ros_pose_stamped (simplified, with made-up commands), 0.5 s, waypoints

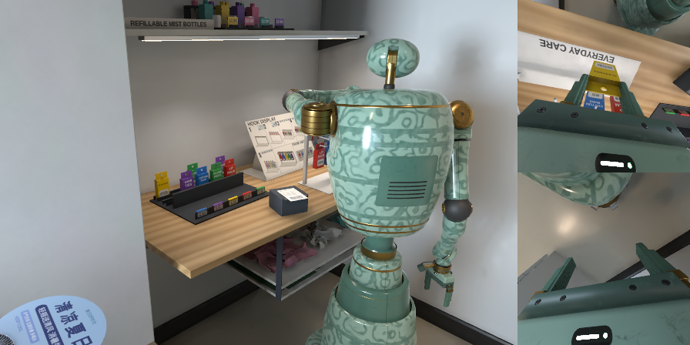R 87 -311 467, 0 0 -100, 98 18 0, 110. L 456 -6 1024, -2 1 -100, -63 78 2, 54. Base. Camera -1273 557 1500, 94 -8 -33, -9 -100 1
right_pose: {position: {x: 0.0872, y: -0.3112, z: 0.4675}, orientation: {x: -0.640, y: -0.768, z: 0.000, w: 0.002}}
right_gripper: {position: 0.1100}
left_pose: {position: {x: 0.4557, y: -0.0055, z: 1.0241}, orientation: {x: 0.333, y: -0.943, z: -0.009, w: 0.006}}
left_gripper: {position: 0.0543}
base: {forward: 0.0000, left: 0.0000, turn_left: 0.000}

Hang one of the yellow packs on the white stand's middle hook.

right_pose: {position: {x: 0.0873, y: -0.3111, z: 0.4674}, orientation: {x: -0.640, y: -0.768, z: -0.001, w: 0.001}}
left_pose: {position: {x: 0.5254, y: -0.0596, z: 1.0201}, orientation: {x: 0.329, y: -0.944, z: -0.002, w: 0.002}}
left_gripper: {position: 0.0447}
base: {forward: -0.0001, left: 0.0001, turn_left: 0.000}
